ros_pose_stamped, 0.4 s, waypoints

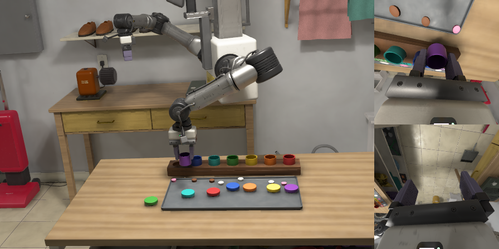R 453 -251 330, 0 0 -100, 0 -100 0, 94. L 322 527 90, 0 0 -100, 96 -29 0, 42. Base. Camera 546 2113 763, -14 -93 -33, -98 18 -8
right_pose: {position: {x: 0.4529, y: -0.2508, z: 0.3303}, orientation: {x: 1.000, y: 0.000, z: 0.000, w: 0.000}}
right_gripper: {position: 0.0940}
left_pose: {position: {x: 0.3219, y: 0.5268, z: 0.0902}, orientation: {x: -0.804, y: -0.595, z: 0.000, w: 0.002}}
left_gripper: {position: 0.0423}
base: {forward: 0.0000, left: 0.0000, turn_left: 0.000}

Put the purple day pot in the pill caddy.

right_pose: {position: {x: 0.4529, y: -0.2509, z: 0.3304}, orientation: {x: 1.000, y: 0.000, z: 0.000, w: 0.000}}
left_pose: {position: {x: 0.3403, y: 0.4774, z: 0.0809}, orientation: {x: -0.804, y: -0.595, z: 0.001, w: 0.000}}
left_gripper: {position: 0.0371}
base: {forward: 0.0001, left: 0.0000, turn_left: 0.000}
